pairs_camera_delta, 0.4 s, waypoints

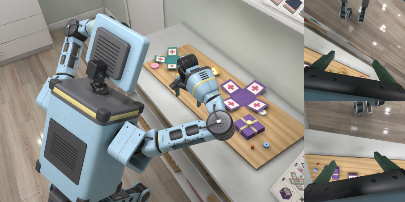R 169 -9 1446, 9 71 70, -76 -40 51, 110. L -122 -157 1515, 9 71 70, -76 -41 51, 110. Base. Camera 1267, -8 -71 -70

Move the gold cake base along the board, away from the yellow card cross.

R: position x=+0 y=+0 z=+0 | L: position x=+0 y=+0 z=+0 | base forward=+46 left=+23 turn_left=-4.4
